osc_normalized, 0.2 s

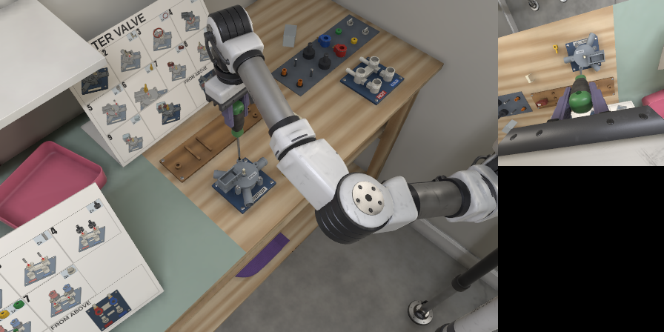R 733 231 221, -3 0 -100, 0 100 0, 31. Base. Camera 299 631 931, 38 -39 -84, -71 -70 0

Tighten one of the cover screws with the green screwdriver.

[-0.001, 0.005, 0.031, 0.006, 0.003, 0.325, 0.61, 0.000, 0.000, 0.000]
